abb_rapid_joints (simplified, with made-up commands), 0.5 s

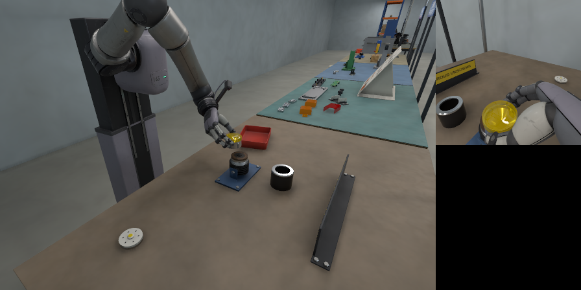R joints 121 16 36 128 54 86 35, 477 -116 107, 73 10 -68, 13 -99 0, 42, tips 13 10 104, 20 65 105, 5 65 105, -9 34 50. Torso joints 755. Base. Camera 734 -656 396, -44 77 -46, 88 48 -2
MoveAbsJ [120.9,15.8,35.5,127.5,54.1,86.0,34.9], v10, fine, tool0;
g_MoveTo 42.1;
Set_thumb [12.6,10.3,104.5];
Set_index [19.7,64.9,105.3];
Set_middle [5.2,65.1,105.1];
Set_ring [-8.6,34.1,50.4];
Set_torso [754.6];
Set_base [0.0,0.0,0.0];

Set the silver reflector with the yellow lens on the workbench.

MoveAbsJ [106.0,3.4,38.9,125.4,60.3,95.4,50.3], v200, fine, tool0;
g_MoveTo 27.6;
Set_thumb [13.0,25.4,102.5];
Set_index [19.0,57.4,104.4];
Set_middle [5.1,56.8,103.2];
Set_ring [-8.6,35.5,47.8];
Set_base [-0.1,-0.1,0.0];
